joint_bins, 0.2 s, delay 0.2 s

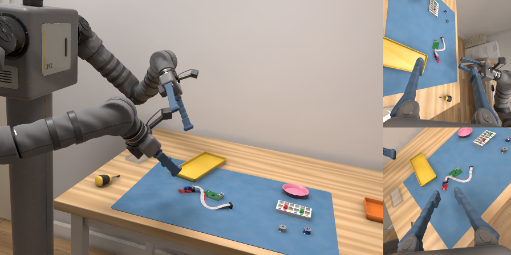R joints 29 53 -32 112 -124 69 -27, 560 -195 119, 43 60 -68, 72 -68 -14, 39. L joints 38 28 -37 122 -155 88 30, 541 8 202, 47 -64 -61, -24 -75 61, 124. Camera 758 -1159 548, -15 94 -30, 98 18 10

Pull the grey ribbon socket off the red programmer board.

144 106 104 113 91 148 153 58 108 115 139 111 136 93 128 255
